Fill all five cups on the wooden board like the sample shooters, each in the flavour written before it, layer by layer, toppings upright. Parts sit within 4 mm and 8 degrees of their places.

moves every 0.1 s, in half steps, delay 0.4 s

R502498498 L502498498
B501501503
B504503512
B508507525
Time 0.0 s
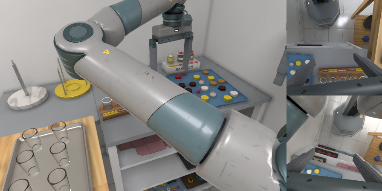C534 R622586389500600500412500453128e664558449 L523586407500600500412500453128e468539346

B513510539
B517514550
B520516560
B522519568
B524521575
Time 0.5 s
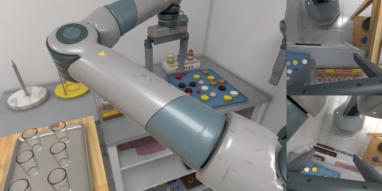C534 R617586390500600500414500449128e658558451 L517586404500600500414500449128e465539342

R501498494 B525522579
L499498494 B525523581
B525523581
B525522579
B523520574
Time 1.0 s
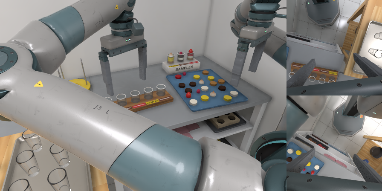C534 R581586393500600500428500430128e611558462 L481586383500600500428500430128e447539313

B521519568
B519516559
B516513548
B512510536
B508507524
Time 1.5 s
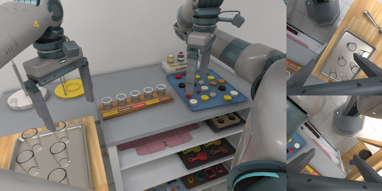C534 R540586385500600500450500413128e549558459 L446586348500600500450500413128e433539270

B503502512
hold
hold
hold
hold
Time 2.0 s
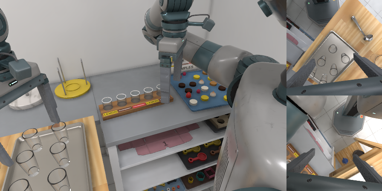C534 R520586376501600500463500407128e515558450 L433586327500600500463501407128e431539245

hold
hold
hold
hold
R500502514500506500500e523510516
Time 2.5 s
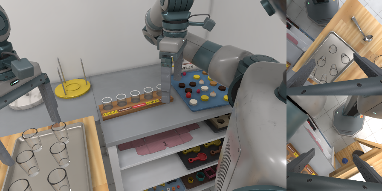C534 R521586377500600500463500407128e515558450 L434586327500600500463500407128e431539245

R497506531500510500500e553512538
R495514566500516500500e602522566
R495522594500518500500e648526585
R502528619500522500500e683528585
R510532630500524502500e701530576
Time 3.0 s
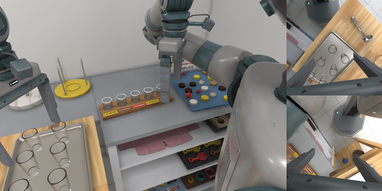C534 R521586378500600500462500408128e515558450 L434586327500600500463500407128e431539245

R518534633502526502500e711518560
R524534634502526502500e718504541
R534534630502528502500e712498521
R542536629502530502460e700504505
R549536626502532502460
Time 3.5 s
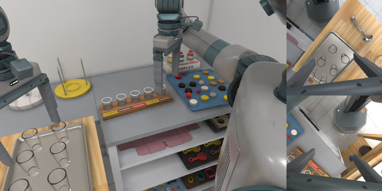C534 R520591399501600499449500414128e544563466 L434586327500600500463500407128e431539245

R553536625502532502460
R559536622502532502460
R565534619502534502466
R570534616502534502500
R574534615502534500500
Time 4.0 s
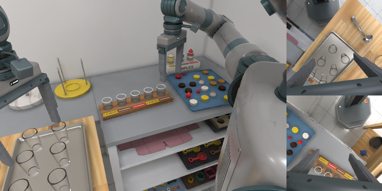C534 R527599426501600499432500427088e588564471 L434586327500600500463500407128e431539245

R574534613502534500500e606500456
R576534613502536500500
R575534611502536502500
R578534613504536499500
R577534611504536499500
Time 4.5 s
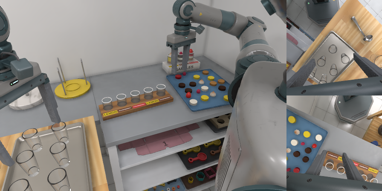C534 R541607451500600499417499445054e619566464 L434586327500600500463500407128e431539245

R575534611502536500500
R575534611502534500500e536498476
R576534613502534500500e524502484
R576534613502534500500
R576534613502534500500
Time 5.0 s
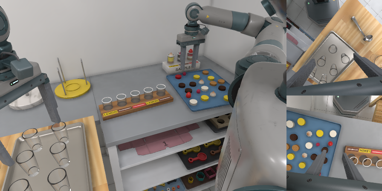C534 R557614475500600499405500468054e636565455 L434586327500600500463500407128e431539245

R575534611504532499500
R576534613504530499500e493504505
R576534613504530499500e486508511
R574534613502528500500
R574534613502528500500
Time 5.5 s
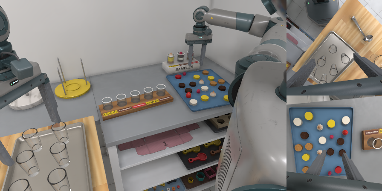C534 R572622499500600498400500492054e642564451 L434586327500600500463500407128e431539245

R573534611502526500500
R573542609504524499500
R568550606504522499500
R561566597504520499500
R550582581502516500500
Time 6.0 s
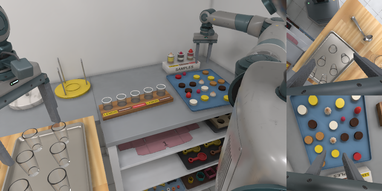C534 R588630522500600499401500513054e639565453 L434586327500600500463500407128e431539244

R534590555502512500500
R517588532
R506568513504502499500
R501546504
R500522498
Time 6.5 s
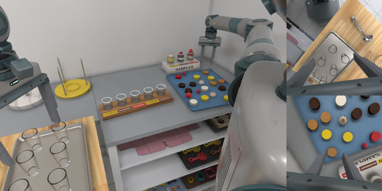C534 R602643543500600499404500527054e626567460 L434586327500600500463500407128e431539244

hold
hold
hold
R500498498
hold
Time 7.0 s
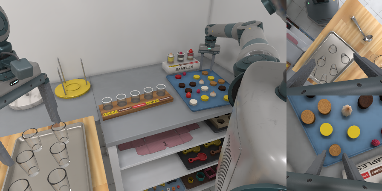C534 R603655545500600500404500529054e620570463 L434586327500600500463500407128e431539244

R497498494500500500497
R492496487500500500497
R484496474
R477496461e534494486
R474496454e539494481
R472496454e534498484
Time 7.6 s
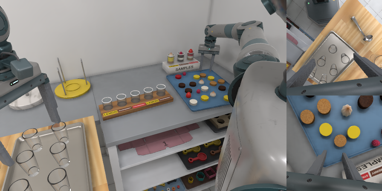C534 R603655545500600500404500529051e620570463 L434586327500600500463500407128e431539244

R477496461
R483498470
R491498481
hold
R499502494
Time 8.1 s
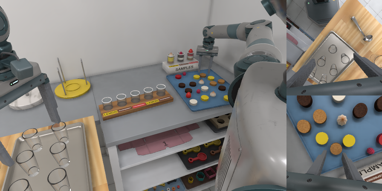C534 R598655538500600500404500529051e627568460 L434586327500600500463500407128e431539244

R499510496
R500516498
R500518498
R502514498
hold
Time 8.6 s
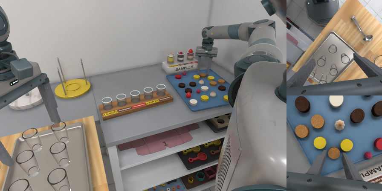C534 R596656535500600500404500529051e629568459 L434586327500600500463500407128e431539244

R502500498
hold
R500496498500500500489
hold
hold
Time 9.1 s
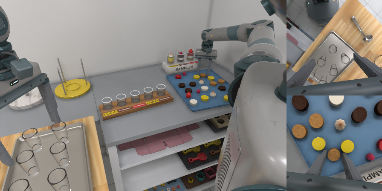C534 R596659535500600500404500529051e628568459 L434586327500600500463500407128e431539244

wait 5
R501494496
hold
hold
R501496496
hold
hold
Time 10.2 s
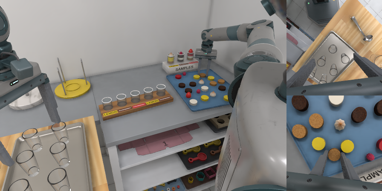C534 R596659535500600500404500529041e628568459 L434586327500600500463500407128e431539244

hold
R502482498
R501462496
R497430494
R488404490
R466394477
R439400462
R410426446e500500500
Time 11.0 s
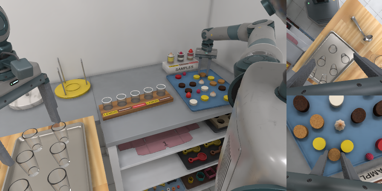C534 R596657535500600500404500529041e629568459 L434586327500600500463500407128e431539244

R392452435
R381476431
R378490427
R378496427
R378498427
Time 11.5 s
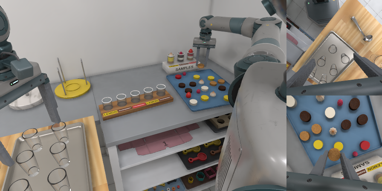C534 R588638530500600500404500529041e632565457 L434586327500600500463500407128e431539244

R380498427
R378498427
R378496427
R378496427
R378496427
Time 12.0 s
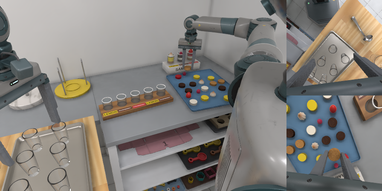C534 R563635516501600500404500529041e627566460 L434586327500600500463500407128e431539244

R380498427
R378498427
R380498427
R378498427
R378498427e394514520 Le499504504
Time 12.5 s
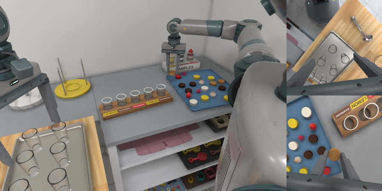C534 R537635501500600500404500529041e615569465 L434586327500600500463500407128e431539244

R378496427
R378496427
R380496427
R380498427
R380498427
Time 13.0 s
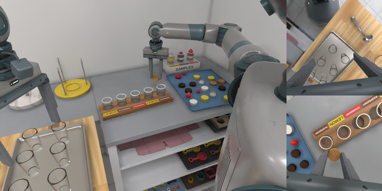C534 R512636486500600500404500529041e596573470 L434586327500600500463500407128e431539244

R378498427
R378498427
R379496429e372502477
R381498429
R385498430
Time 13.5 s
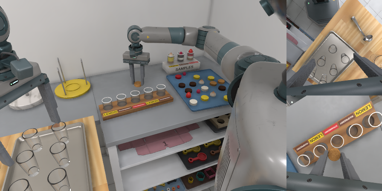C534 R487636471500600500404501529041e572575471 L434586327500600500463500407128e431539245

R396502436
R414506445
R441512463
R466516477
hold
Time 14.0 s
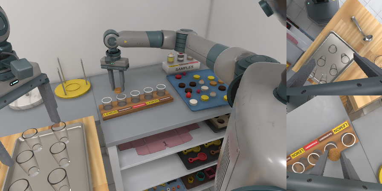C534 R462636457501600500404501529041e546576466 L434586327500600500463500407128e431539245

R497506496
hold
hold
R502498498
hold
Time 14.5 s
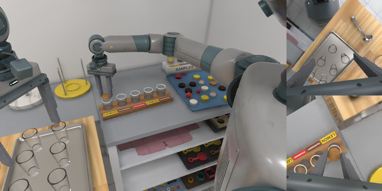C534 R449638450500600500404501529041e533578462 L434586327500600500463500407128e431539245

R501500496
R501504496
R501508496
R501510496
R501512496
R501512496
R502512498
